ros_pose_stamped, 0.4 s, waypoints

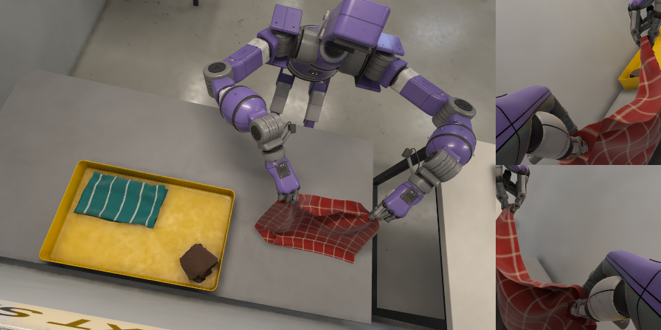R 673 -78 1058, 25 18 -95, 76 58 31, 0, tips 16 55 122, 16 69 125, 6 46 64, -10 43 56. L 666 195 1059, 25 -17 -95, -79 53 -30, 0, tips 17 -51 123, 15 -63 124, 7 -45 63, -10 -43 56. Base. Camera 939 -240 1882, -38 4 -93, -20 97 12
right_pose: {position: {x: 0.6726, y: -0.0777, z: 1.0582}, orientation: {x: 0.439, y: 0.885, z: 0.138, w: 0.070}}
right_gripper: {position: 0.0000}
right_thumb: {thumb_x: 0.0161, thumb_y: 0.0548, thumb_z: 0.1221}
right_index: {index_x: 0.0158, index_y: 0.0687, index_z: 0.1249}
right_middle: {middle_x: 0.0062, middle_y: 0.0462, middle_z: 0.0643}
right_ring: {ring_x: -0.0100, ring_y: 0.0427, ring_z: 0.0557}
left_pose: {position: {x: 0.6656, y: 0.1949, z: 1.0591}, orientation: {x: -0.463, y: 0.873, z: -0.136, w: 0.072}}
left_gripper: {position: 0.0000}
left_thumb: {thumb_x: 0.0169, thumb_y: -0.0512, thumb_z: 0.1232}
left_index: {index_x: 0.0153, index_y: -0.0632, index_z: 0.1240}
left_middle: {middle_x: 0.0066, middle_y: -0.0453, middle_z: 0.0633}
left_ring: {ring_x: -0.0101, ring_y: -0.0427, ring_z: 0.0559}
base: {forward: 0.0000, left: 0.0000, turn_left: 0.000}

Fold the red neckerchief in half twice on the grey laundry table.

right_pose: {position: {x: 0.7484, y: -0.0746, z: 1.1393}, orientation: {x: 0.493, y: 0.826, z: 0.233, w: 0.142}}
right_thumb: {thumb_x: 0.0181, thumb_y: 0.0708, thumb_z: 0.1134}
right_index: {index_x: 0.0186, index_y: 0.0469, index_z: 0.1178}
right_middle: {middle_x: 0.0064, middle_y: 0.0454, middle_z: 0.0635}
right_ring: {ring_x: -0.0099, ring_y: 0.0416, ring_z: 0.0567}
left_pose: {position: {x: 0.7407, y: 0.1961, z: 1.1400}, orientation: {x: -0.516, y: 0.812, z: -0.230, w: 0.148}}
left_gripper: {position: 0.0005}
left_thumb: {thumb_x: 0.0175, thumb_y: -0.0706, thumb_z: 0.1132}
left_index: {index_x: 0.0185, index_y: -0.0437, index_z: 0.1169}
left_middle: {middle_x: 0.0066, middle_y: -0.0450, middle_z: 0.0627}
left_ring: {ring_x: -0.0100, ring_y: -0.0428, ring_z: 0.0558}
base: {forward: 0.0000, left: 0.0002, turn_left: 0.000}
